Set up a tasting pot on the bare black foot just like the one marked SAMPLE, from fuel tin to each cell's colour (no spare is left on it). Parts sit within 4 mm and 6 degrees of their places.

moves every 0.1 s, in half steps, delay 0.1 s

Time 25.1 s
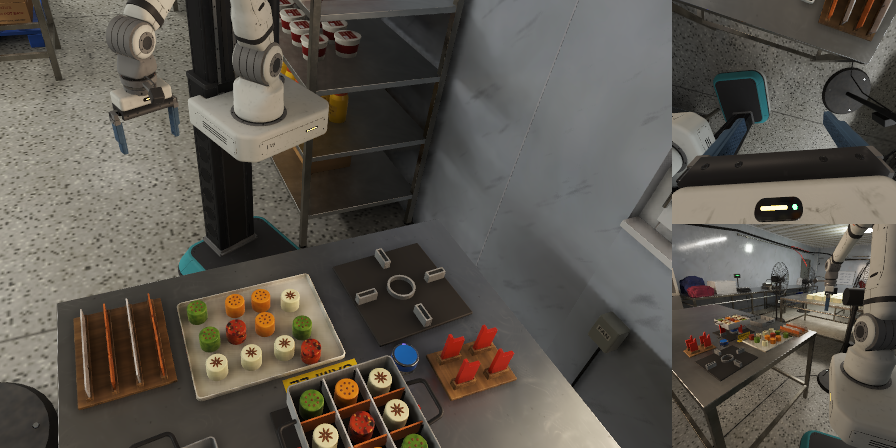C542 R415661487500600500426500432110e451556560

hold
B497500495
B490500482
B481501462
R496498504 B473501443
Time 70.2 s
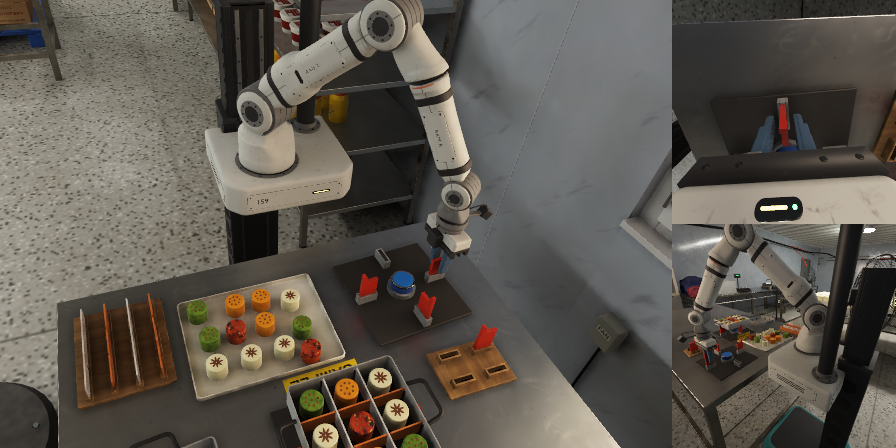C542 R583718460501600499542499409026e537583488

R500466500
R498442500
R500426496
R509422472500502504500
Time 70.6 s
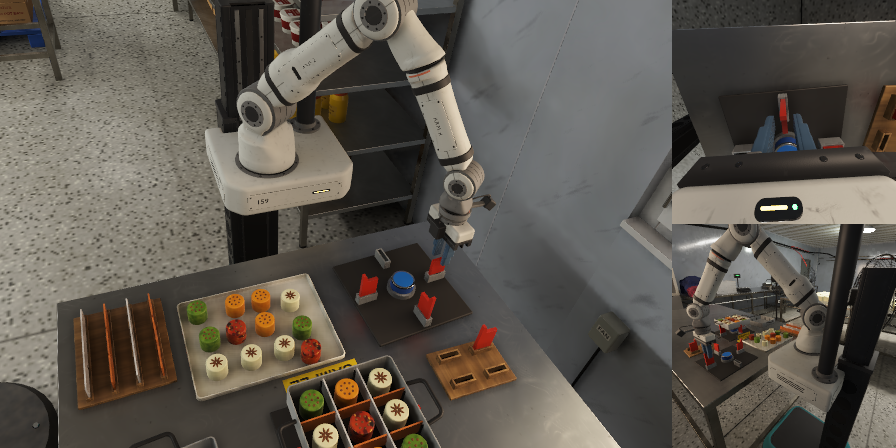C542 R583707460501600499542499409026e532577491

R520432441498504506500
R532458409496504508500
R539480388496506508504
R543494380496506508500
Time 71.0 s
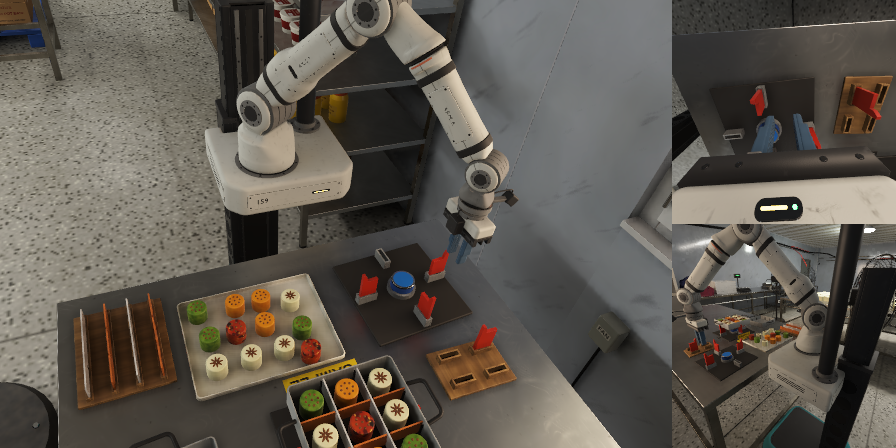C542 R589697442495600498538500408026e532581485

R543498380496506508500
R539502386496506508500
R536506394496504506500
R529514417496504506500
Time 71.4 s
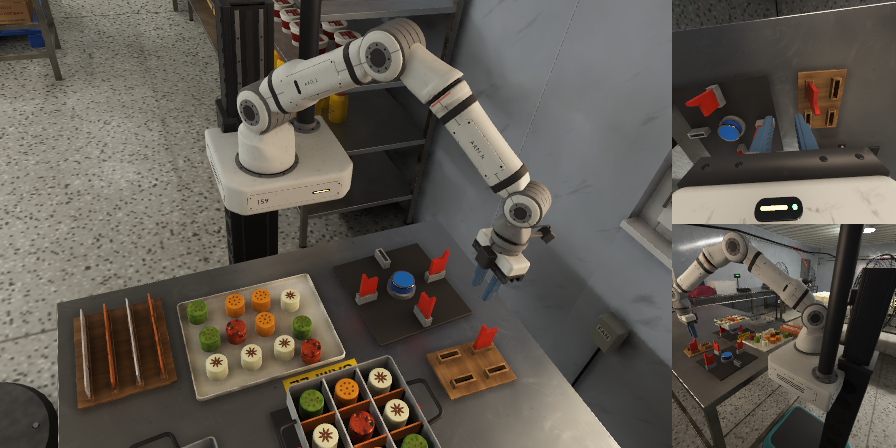C542 R597697417489599497535501406030e540597472

R520520443
R511520470498502502500
R504516488
hold
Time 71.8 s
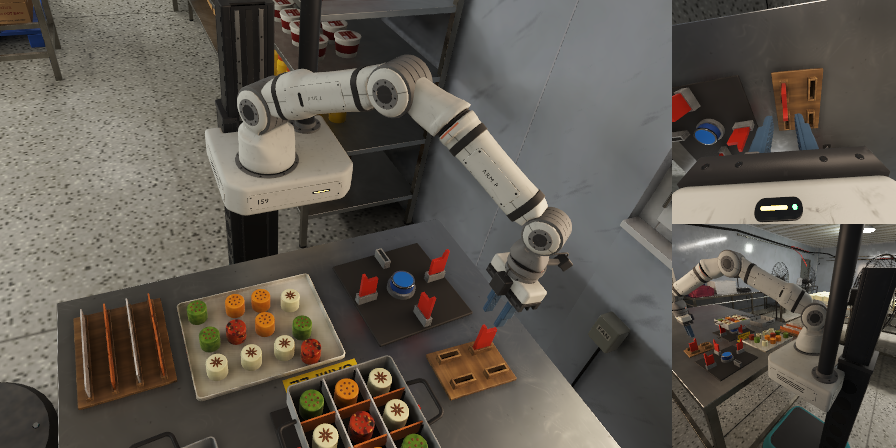C542 R600701408486599496533501406030e543607467

R502502502
hold
hold
R502512500
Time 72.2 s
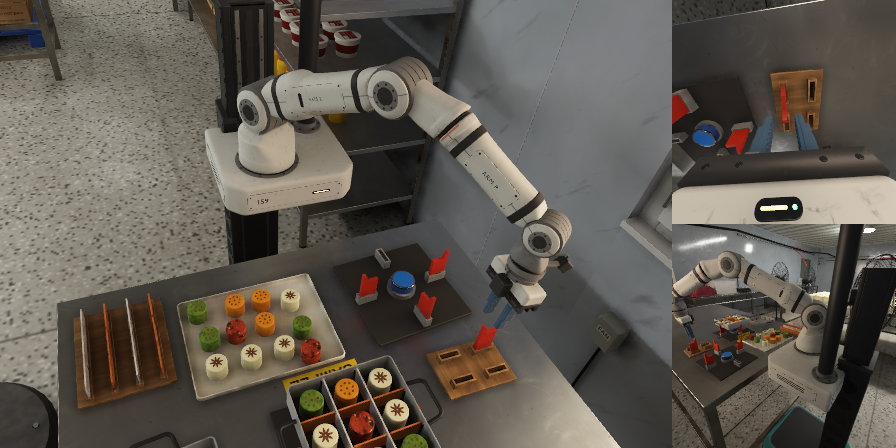C542 R600701409487599496533500406030e543607467

R504524500498502500500
R504538500
R502544502
R500548500
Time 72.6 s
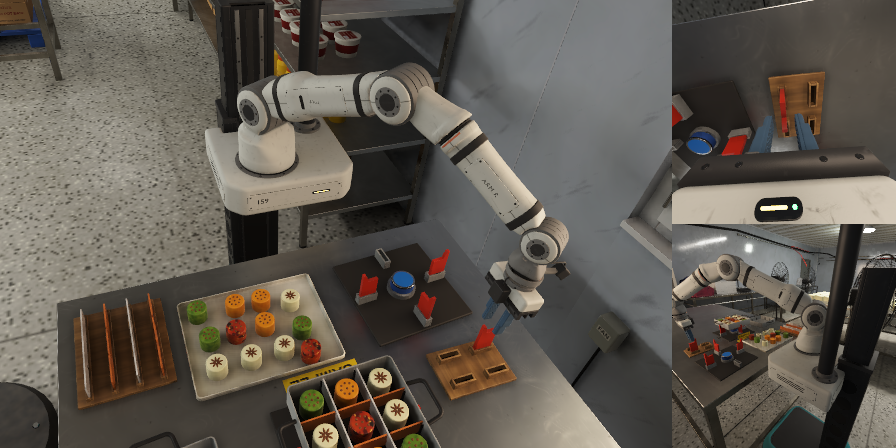C542 R601709409486599495532500405030e545611466

R500546500
R498540500
R500530500
R498518500
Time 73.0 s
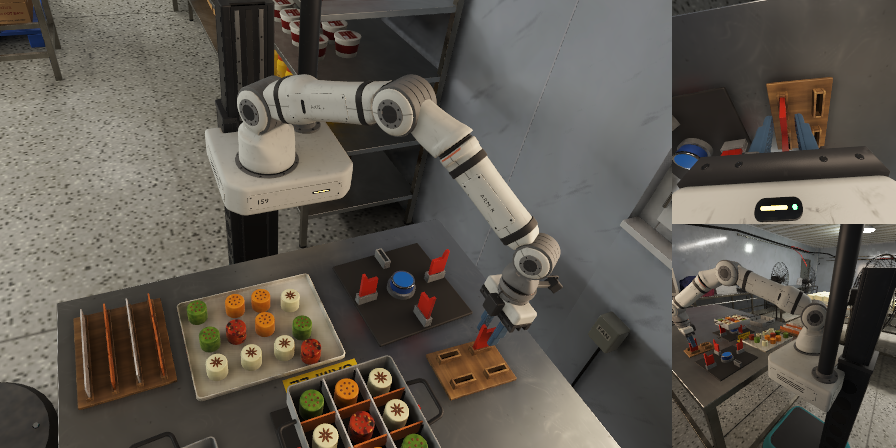C542 R601717409486599495532500405030e546616465

hold
R500498500
R500498500500500500470
hold
